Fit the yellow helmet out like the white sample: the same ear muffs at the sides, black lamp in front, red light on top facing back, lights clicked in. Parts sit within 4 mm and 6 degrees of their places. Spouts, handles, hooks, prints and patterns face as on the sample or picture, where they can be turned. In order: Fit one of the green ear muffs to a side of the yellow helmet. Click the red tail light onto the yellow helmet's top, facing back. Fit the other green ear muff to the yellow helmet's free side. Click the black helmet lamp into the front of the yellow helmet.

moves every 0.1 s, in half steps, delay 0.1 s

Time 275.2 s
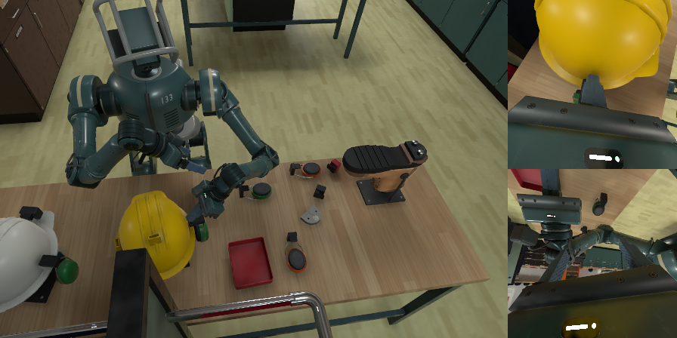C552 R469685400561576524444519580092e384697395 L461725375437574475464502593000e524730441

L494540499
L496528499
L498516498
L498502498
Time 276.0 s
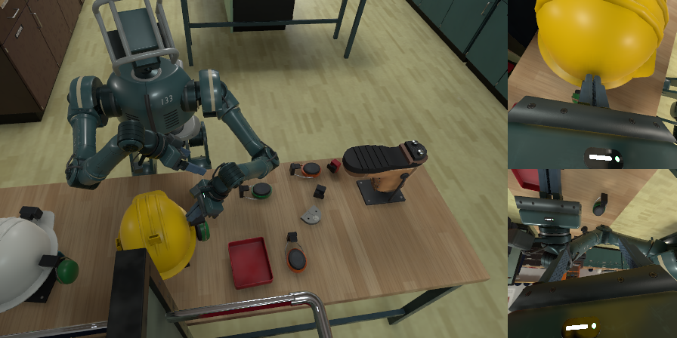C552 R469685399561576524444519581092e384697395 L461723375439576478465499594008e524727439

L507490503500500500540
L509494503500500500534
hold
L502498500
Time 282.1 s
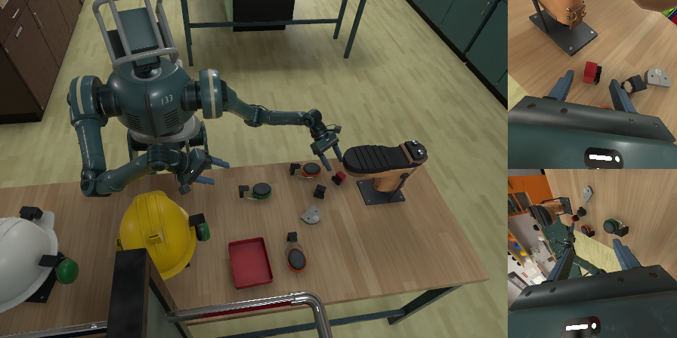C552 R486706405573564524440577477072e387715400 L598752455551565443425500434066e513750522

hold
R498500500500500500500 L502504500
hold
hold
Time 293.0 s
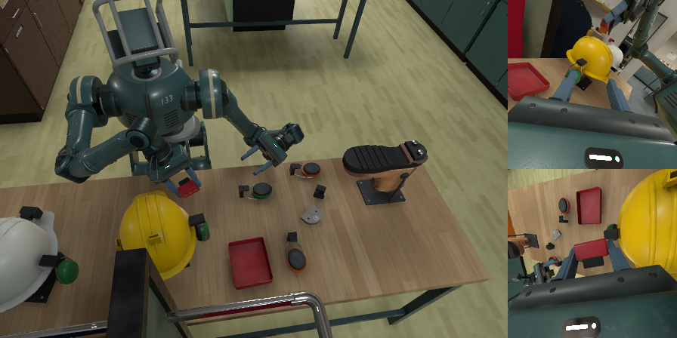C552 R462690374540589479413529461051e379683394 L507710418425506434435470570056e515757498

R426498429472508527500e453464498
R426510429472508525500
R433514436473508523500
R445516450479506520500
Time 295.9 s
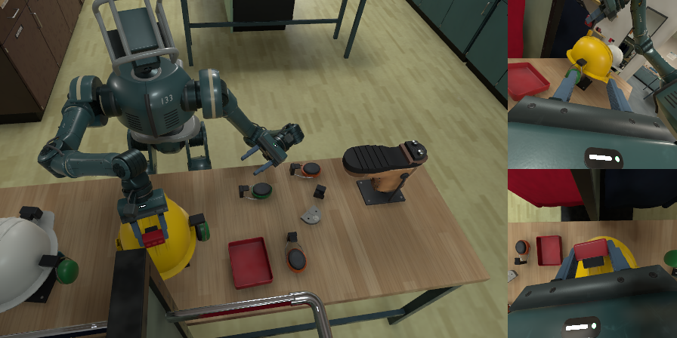C552 R446696341517587453407498464051e374678394 L507710418425506434435470570056e515757498

R500506500
R500510500
R498510500
R491508497501500496500
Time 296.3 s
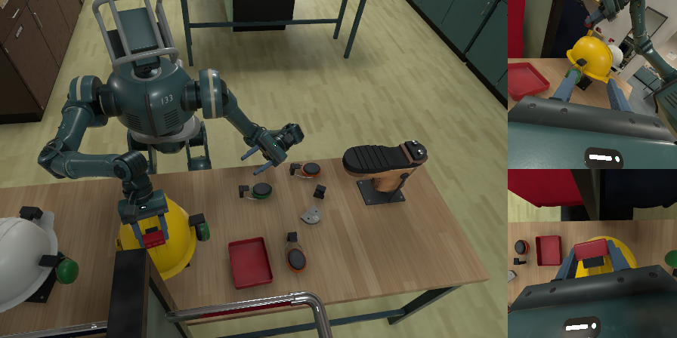C552 R446697341517587453407498464051e374678394 L507710418425506434435470570056e515757498

R487508494503500491500
R489510496503500491500
R496512499
hold
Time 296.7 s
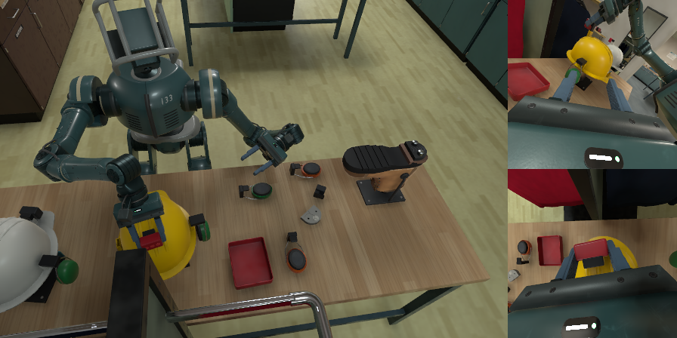C552 R444699340521587455407503464051e370681393 L507710418425506434435470570056e515757498

hold
hold
R500510500
R500516500
R500522498
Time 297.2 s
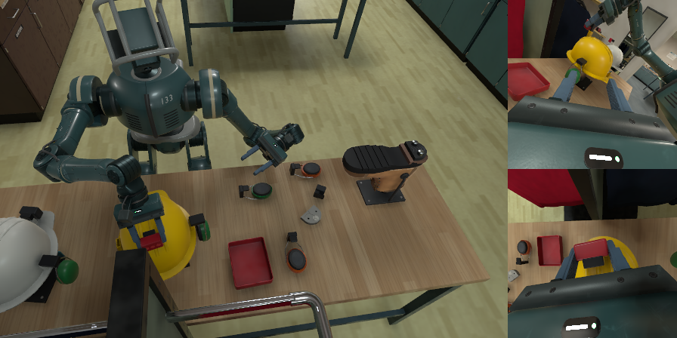C552 R445701340521587454407503464051e370682393 L507710418425506434435470570056e515757498

R500520498
R500522498
R500528498
R500522498
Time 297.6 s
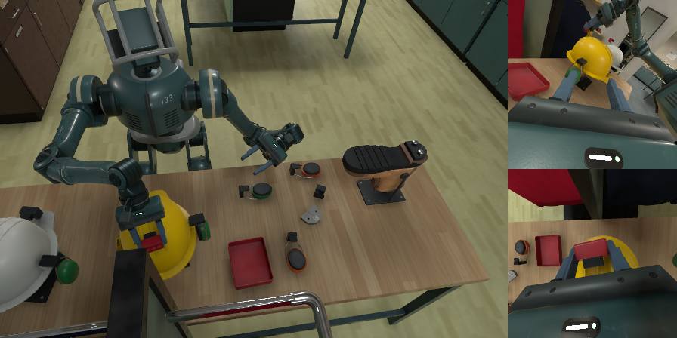C552 R445703340521586454407503464051e369684393 L507710418425506434435470570056e515757498

hold
hold
R500526498
R500532498
hold
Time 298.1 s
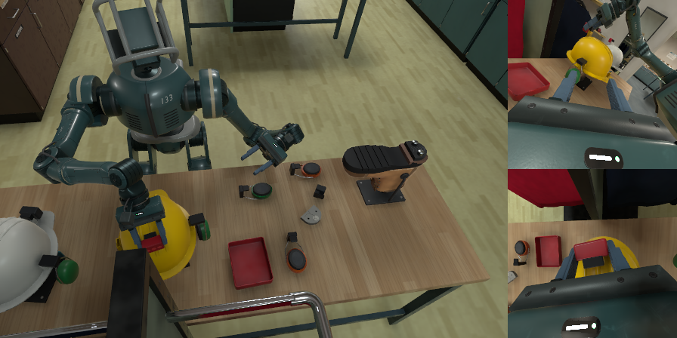C552 R445703340521586453407503464051e369684393 L507710418425506434435471570056e515757498

hold
R498526498
R498518498
R498510500
R498502500
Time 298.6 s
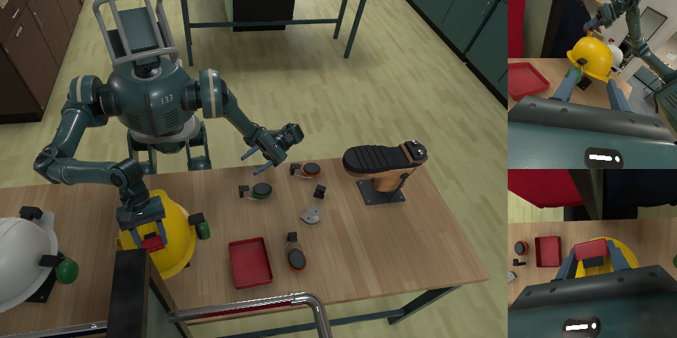C552 R445704340521586453407503464051e369684393 L507710418425506434435470570056e515757498

R498496500
R500488500
R500488500
R500490500
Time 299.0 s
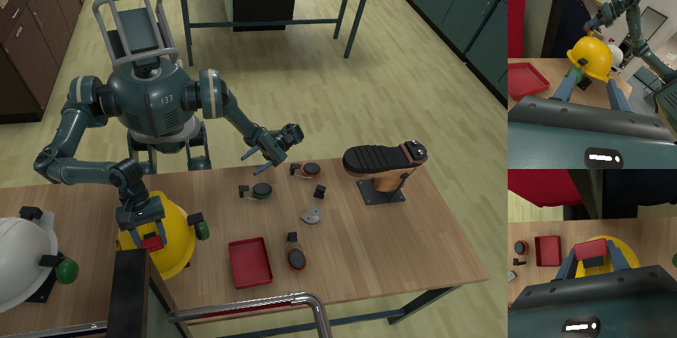C552 R445703340520586454407503464051e370683393 L507710418425506434435470570056e515757498

hold
hold
hold
R498504502
R500510500502500500535
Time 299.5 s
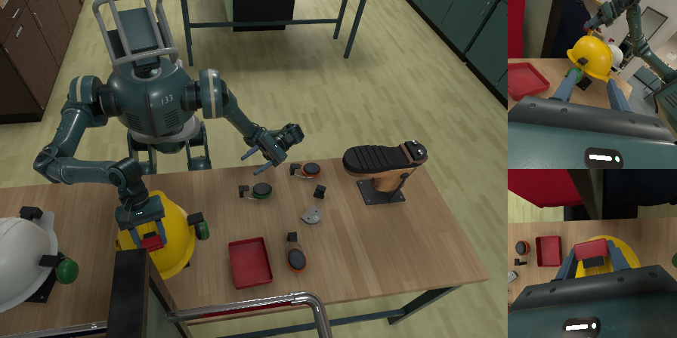C552 R445702340521586454407503464051e369683393 L507710418425506434435470570056e515757498

R500510500
hold
hold
hold
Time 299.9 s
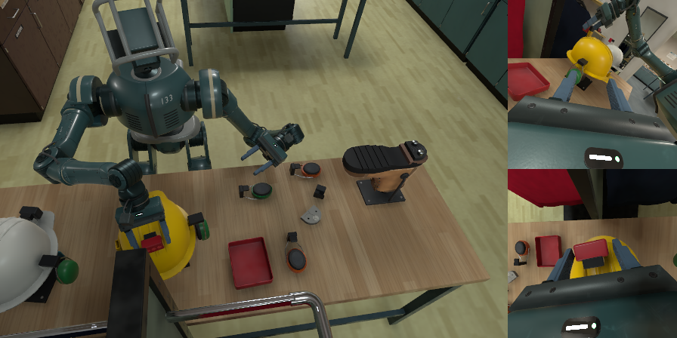C552 R445703340521587455407503464080e369684393 L507710418425506434435470570056e515757498

hold
hold
hold
R494478513 L503502491502500489540
R488454524498498500465 L505504483505500479540
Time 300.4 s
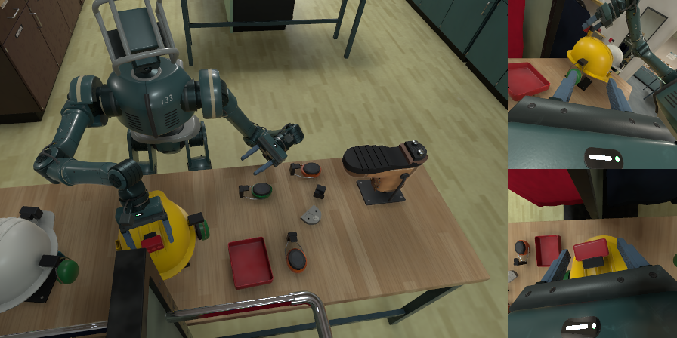C552 R444703340521587455407503464086e369683393 L507710418425507434435471570056e516757498

R484442529496492499500 L509504478507500468540
R486450527491484497500 L510506476508500464535
R484458527489476496500 L510508476510502462500
R480464526487472496500 L511508478510502462500
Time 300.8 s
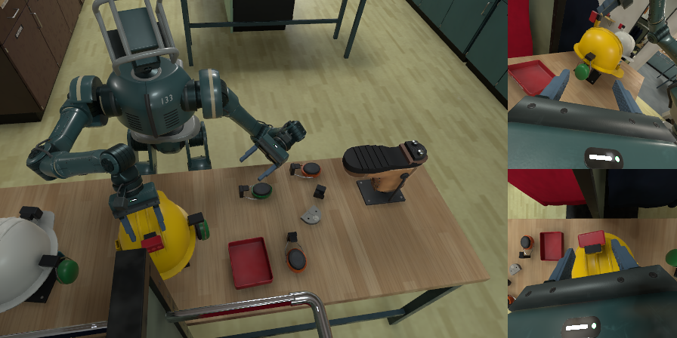C552 R442693346525584453410503457058e363680393 L509711413429527435430483569089e527749496

R472470529485472494500 L511510480510502462500e548456484
R469470531485470494500 L511512482510504462500
R463472534485470494500 L510514486510506464500
R459472537487470496500 L510514488510506464500
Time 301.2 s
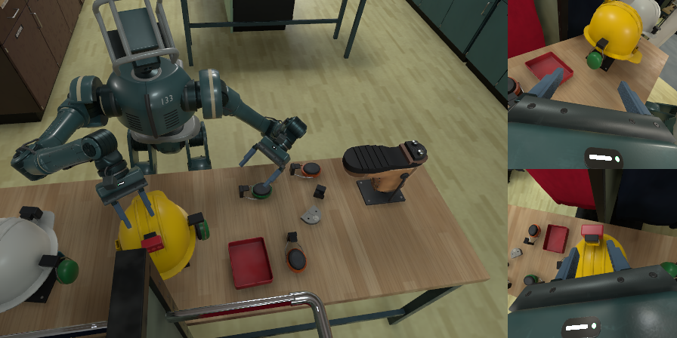C552 R436686352539578451421501438051e351682394 L511713409438550440429497571102e537739493

R454476542487470494500 L511518492512508464500
R452476542485472494500 L512520496512508464500
R447476545485472494500 L510522498512510464500
R445476548485470496500 L511526502513510466500
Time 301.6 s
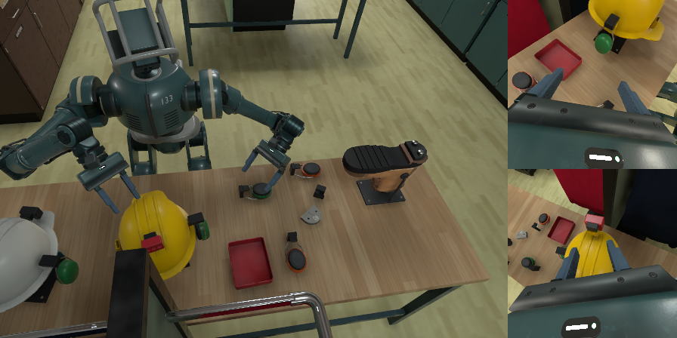C552 R427681361552571453436496423051e336685397 L513717408450570448434509575102e544727492

R443478548487470496500 L509528507515510467500
R439478550487470494500 L510532511517512465500
R435478551487470494500 L509532515517512465500
R436478553485470494500 L507536519517514467500
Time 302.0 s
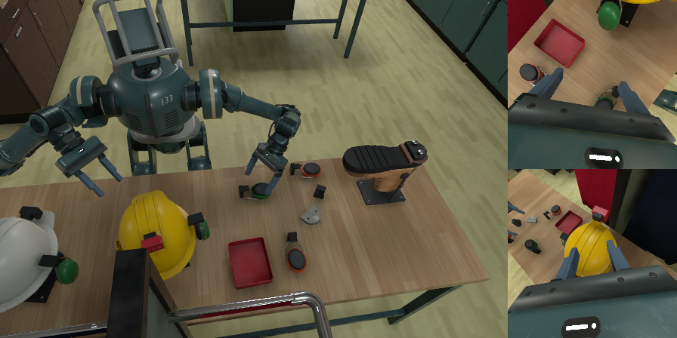C552 R414676372564565459453490412051e321690404 L515723409466585461444515581102e549716492

R434480555485470496500 L508540523517514469500
R434482555487470496500 L508542525517514469500
R432480556487470496500 L507544531519514468500
R432480554487470494500 L506546536519514470500e506468499
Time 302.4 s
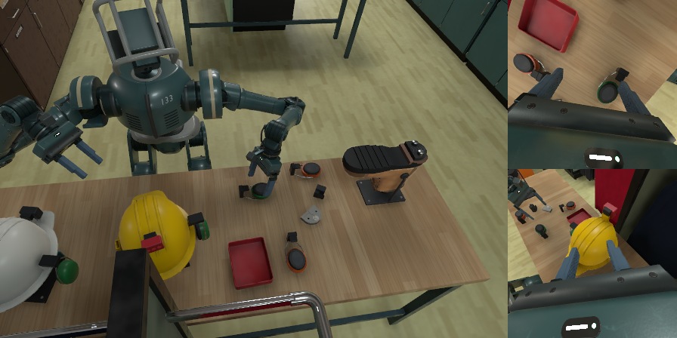C552 R400671383574558467473482405051e308694414 L517732414484595475457516589102e551707493

R432480556485470494500 L506548537522514472500e503484493
R430480558485470496500 L505552542522516472500
R430480558487470496500e459514559 L505554546522516472500
R432482554487470496500 L504556548522514474500e499506492
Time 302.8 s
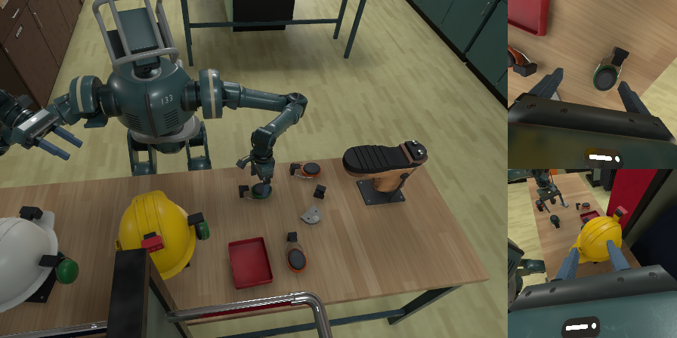C552 R386667395582553478492472404051e297697428 L518742423502600490470510595102e552705492

R439484547489474496500 L503548540521512478500e501504492
R453488536491480497500 L501534532515510483500
R473494521496488499500 L501522520509506490500
R491498508 L502514510
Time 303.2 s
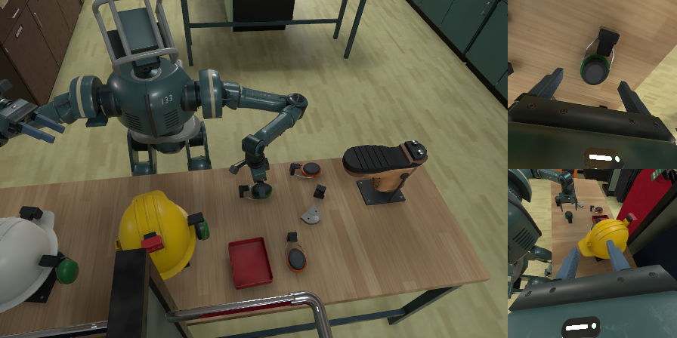C552 R375664404586549488507465407051e293699436 L518751431516599502479501598102e552706491

L502508502502500500500
L502506500
hold
L500502500
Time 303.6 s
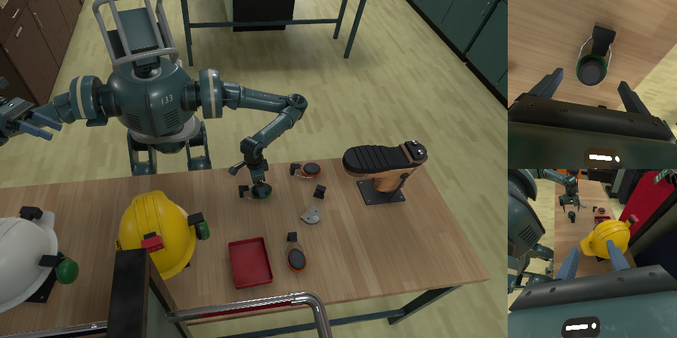C552 R375664405587549489508465407051e293699436 L519753431517599504479500598102e552706491

hold
hold
hold
L506528501
L510554500500502500500
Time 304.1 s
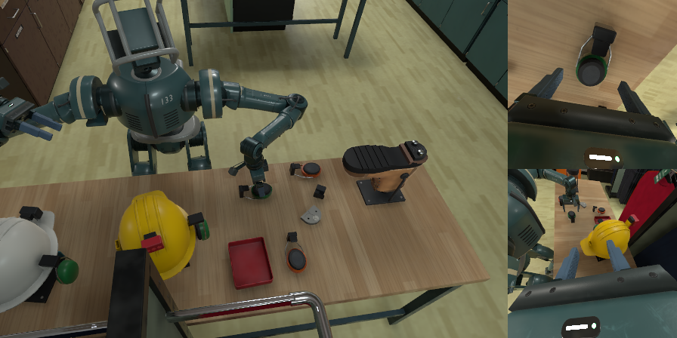C552 R375664405587549489508465407051e293699436 L519753431517599503479500598102e552706491

L512564502
L510556500500502500500
L508546501
L504534501
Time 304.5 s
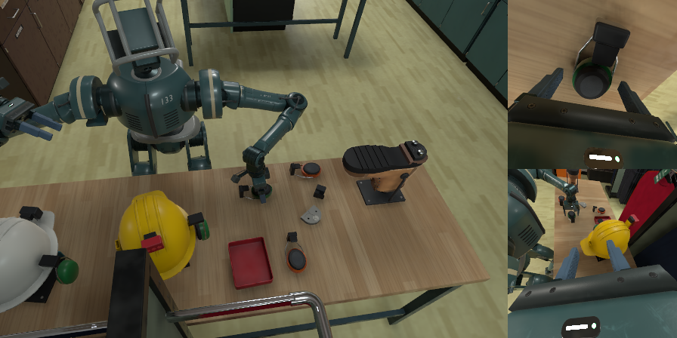C552 R375664405587549489508465407051e293699436 L521767431517599504480500598102e551707493

L502518500
hold
L500500500
L500498500500500500460
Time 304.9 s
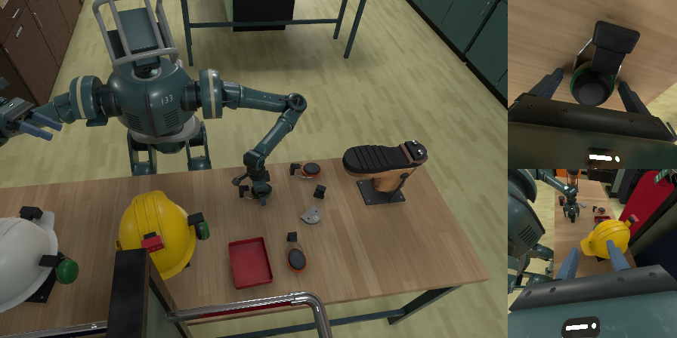C552 R375664404587549489508465407051e293699436 L522769432517599503480500598102e551707494

L500498500500500500460
L500500500500500500460
L500500500500500500460
L500500500500500500460
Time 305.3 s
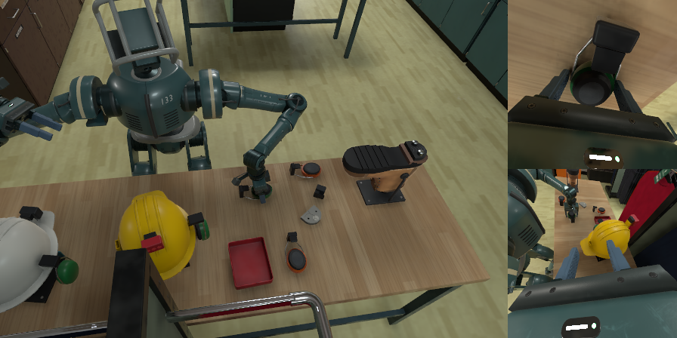C552 R375664405587549489508465407051e293699436 L522769432517599504480500598075e551707494

L500500500500500500490
L500500500500500500490
L500500500500500500490
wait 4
L500468500500500502500
L496438499499502504500
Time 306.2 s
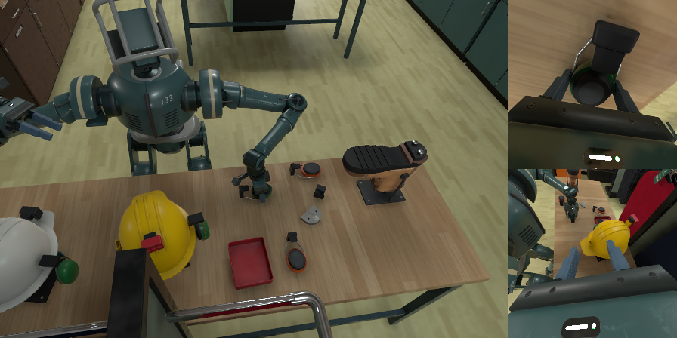C552 R375664404587549489508465407051e293699436 L522767432516599504480500598074e551706494

L479424493495506517500
L456428489491508530500
L430430481487510534500
L411432476487510533500
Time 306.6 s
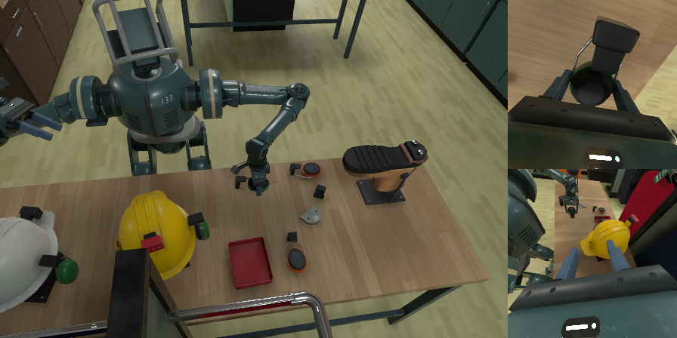C552 R375664404587549489508465407051e293699436 L516754430502600499484502599074e553696495

L400438472489510530500
L396440472490508528500
L394442471490508526500
L392446471490506524500e477546407
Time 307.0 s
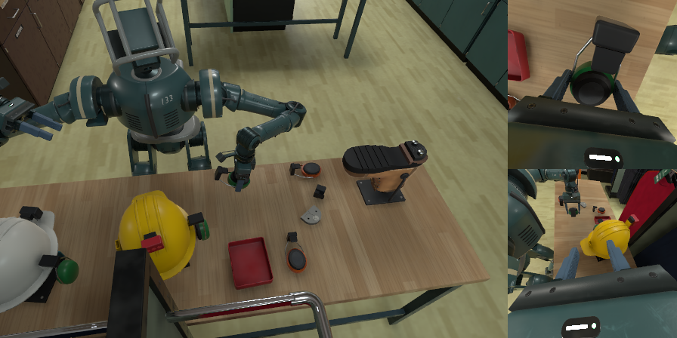C552 R375664404587549489508465407051e293699436 L492739423479597490490508599074e549715481

L392448471492506524500e474526403
L394448471491506522500e474510405
L392448471491506522500e463508401
L392448471489504522500
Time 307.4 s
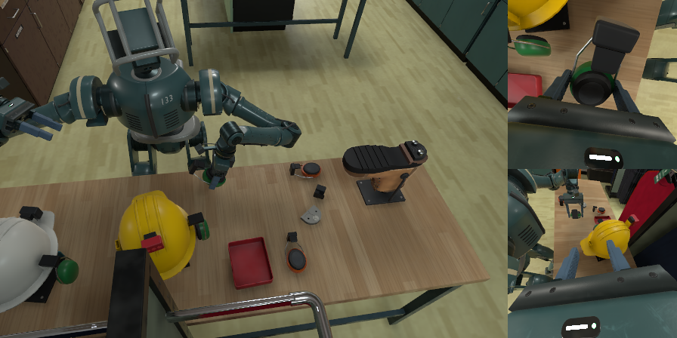C552 R375664404587549489508465407051e293699436 L470728417464592485493513599074e543718460

L392450471489504522500
L392450471491506520500
L392450471491506520500
L392450471491504520500
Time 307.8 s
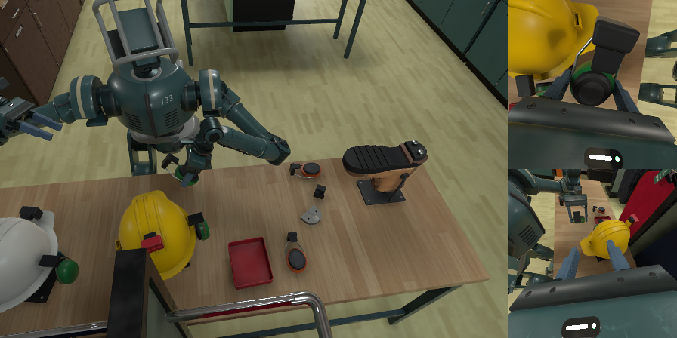C552 R375664404587549489508465407051e293699436 L447718411451585481495519598074e530719440

L392450471489504520500
L394450471489504518500
L394450471489504518500
L394452471491504518500
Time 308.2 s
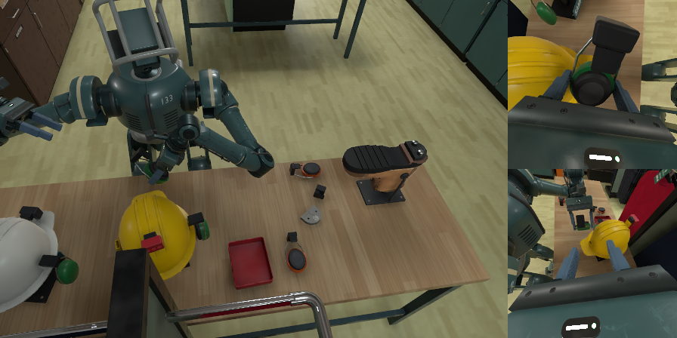C552 R375664404587549489508465407051e293699436 L425708406440577477495525597074e514716425

L394452471491504520500
L396450469489502520500e421490462
L396450469489502520500
L398452470489504518500
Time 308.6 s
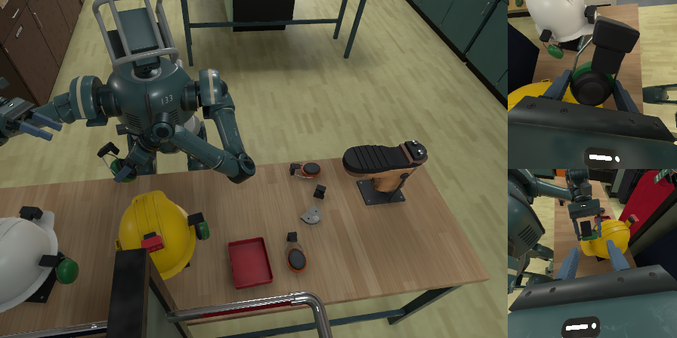C552 R375664404587549489508465407051e293699436 L402698400430566474494530595074e496712416

L417460475490502514500
R500500500 L438468480492502511500
L464480488495500509500
L483490493
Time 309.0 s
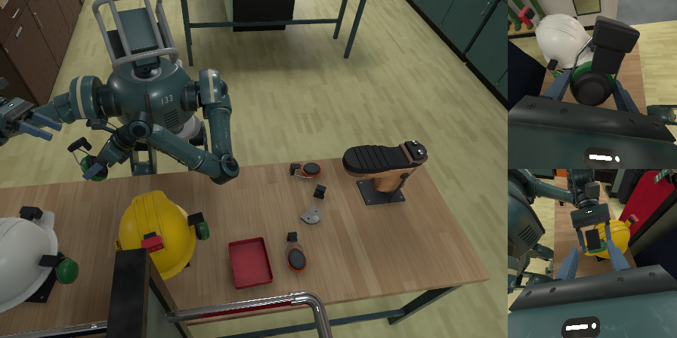C552 R374664404587549489508465407051e293699436 L388691396425559472493535593074e486708413

hold
L498498498
hold
L500498500
L500498500
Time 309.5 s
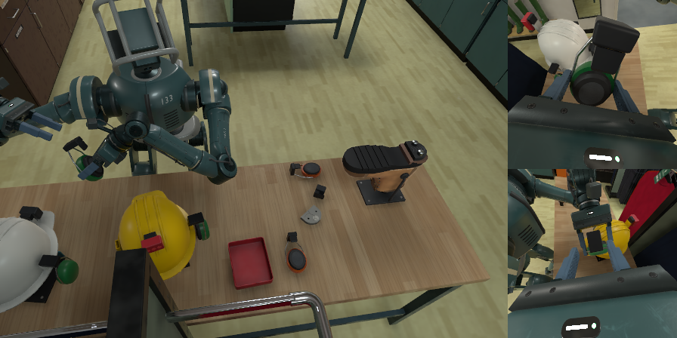C552 R374664404587549489508465407051e293699436 L387691395424559472492535593074e485708413

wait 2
R519512495
R541524489502500498500
R555530487
R553528489
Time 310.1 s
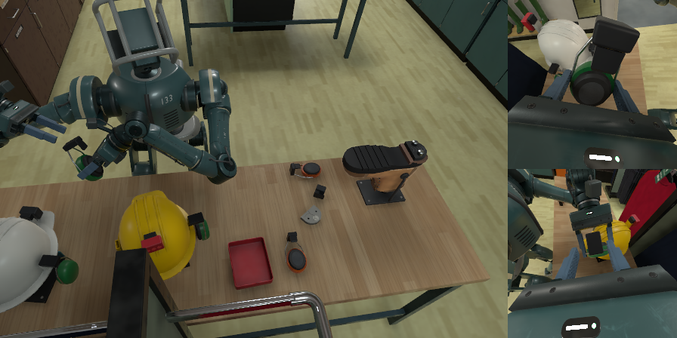C552 R378666403587548489508465407051e294700434 L387691396424559472492535593074e485708413

R541522493
R528516495
R514508498
hold
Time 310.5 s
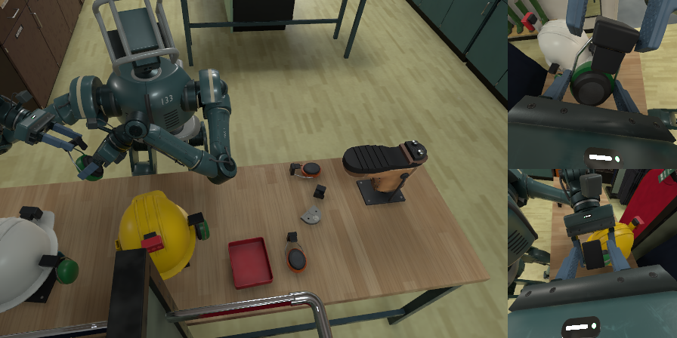C552 R388671402587548489508465406051e297702430 L387691395424559472492535593074e485708413

hold
R498500500500500500460
R500500500500500500460
R500500500500500500460
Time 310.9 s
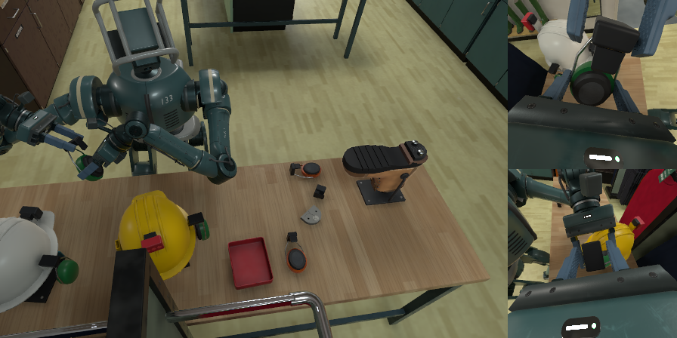C552 R388671402587548489508465406040e297702430 L387691395424559472492535593074e485708413

R500500500500500500460
hold
hold
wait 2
L500500500500500500518
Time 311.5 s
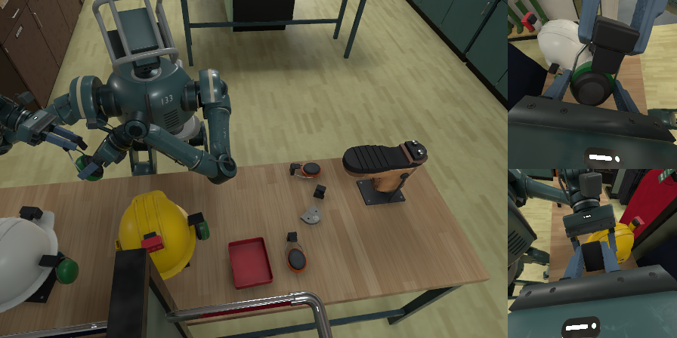C552 R388671402587548489508465407032e297702430 L387691395424559472492535593074e485708413

hold
hold
hold
L509494503
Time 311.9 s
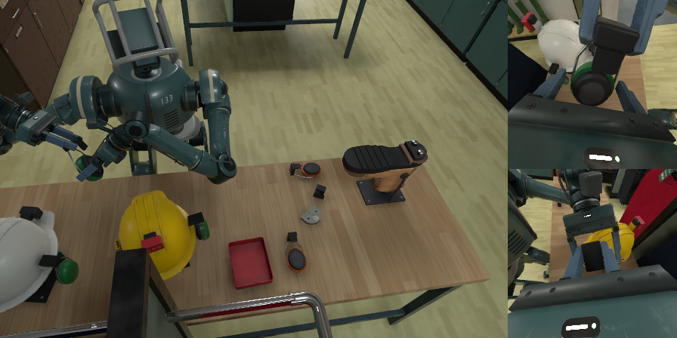C552 R388672402587548490508466406032e297702430 L387691395424559472492535593092e485708413

L524482508
L541470516
L552460522
R504500485500500502500 L552458522
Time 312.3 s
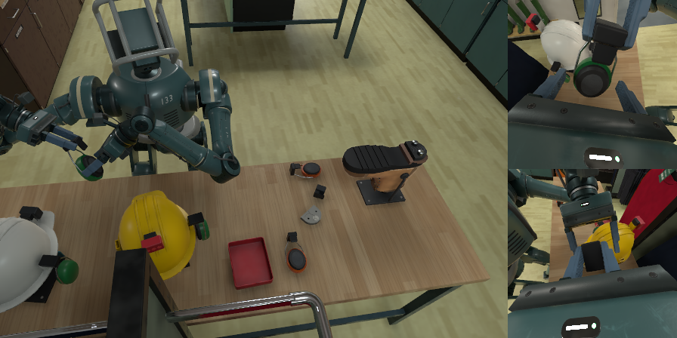C552 R388672402587548489508466406032e297702430 L395685398424559471492535593092e490705413

R511502456503498506500 L546462519
R518506424506496511500 L532476511e514494502
R523510405507494515500 L515490504
R524514399507494517500
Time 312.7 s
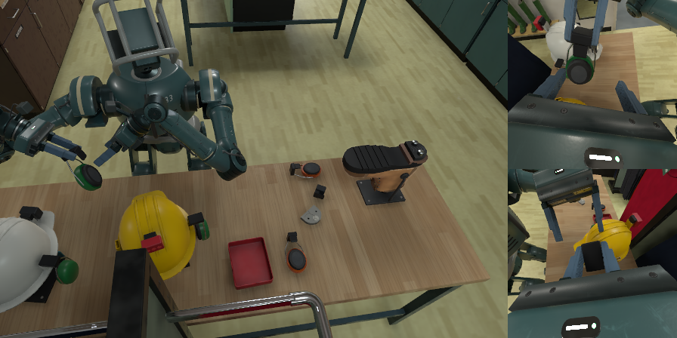C552 R391673388583555494513470406032e306701417 L401680401424559471492535593092e493703414

R526520396507494519500
R528528398508494521500
R526538400508494521500
R524550409508494523500
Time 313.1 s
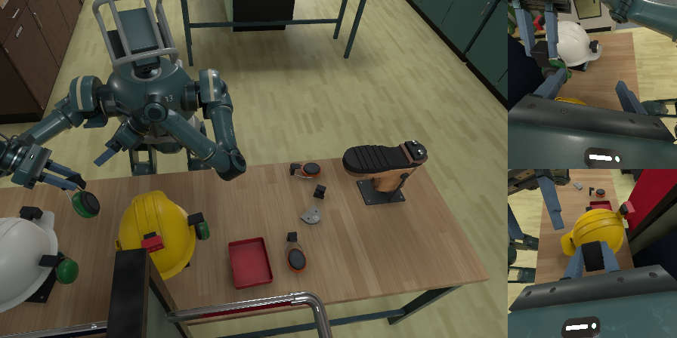C552 R396679367574567501522478405032e321697404 L401680401424559471492535593092e493703414

R523566417508492525500
R523580431508492525500
R520596446508492525500
R514604463508494523500
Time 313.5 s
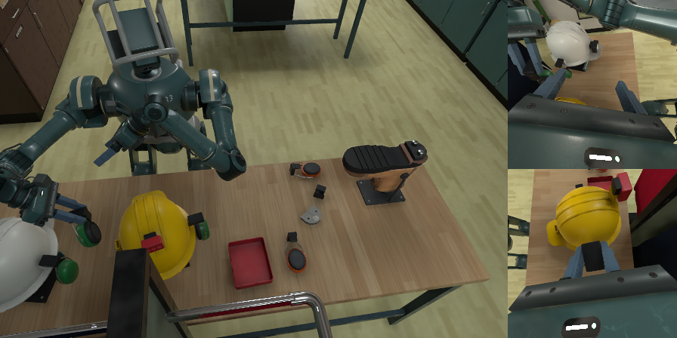C552 R400692354562578509529488405032e331695399 L401680401424559471492535593092e493703414

R511610480510494523500
R507600493507494519500
R504580501505494515500
R501552504504498510500
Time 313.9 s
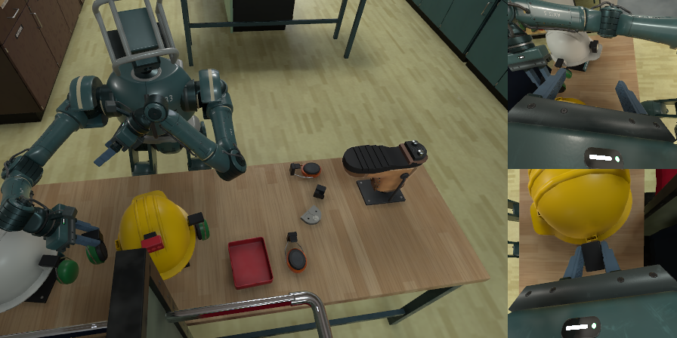C552 R402716351548586517535498406032e337700397 L401680401424559472492535593092e493703414

R500528502
R500512500
R500504500
R500502500
